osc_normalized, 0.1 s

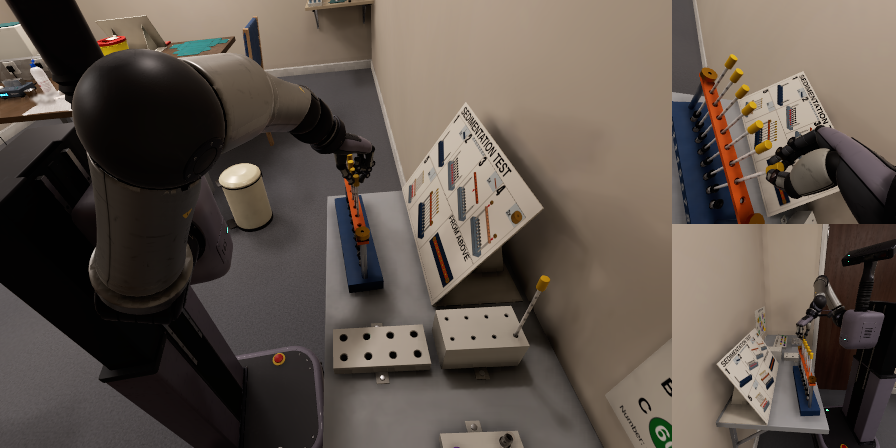R 388 73 1058, 3 0 -100, 92 39 3, 4, tips 13 30 104, 20 46 105, 5 48 105, -8 36 47. Base. Camera 310 -466 1437, 4 74 -67, 99 -14 -9

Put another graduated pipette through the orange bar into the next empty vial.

[-0.002, -0.001, -0.001, 0.000, 0.000, 0.000, 1.00, 0.000, 0.000, 0.000, 0.000, 0.000, 0.000, 0.000, 0.000, 0.000, 0.000, 0.000, 0.000, 0.000, 0.000, 0.000]
